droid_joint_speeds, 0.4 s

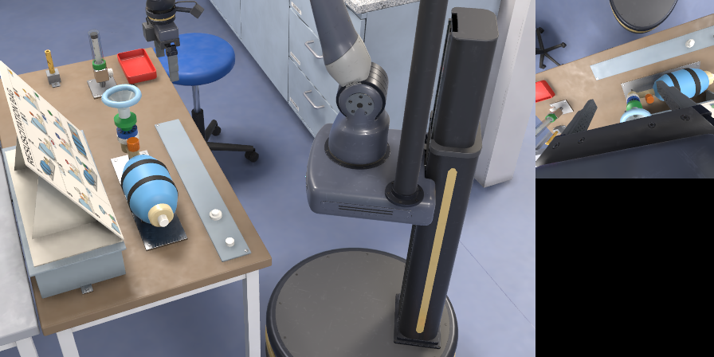R joints 2 29 71 0 80 -34, 537 -16 280, 0 0 -100, -53 85 0, 110. Torso joints 507. Base. Camera 36 1440 1214, 13 -75 -65, -99 -17 -1

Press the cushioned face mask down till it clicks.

done
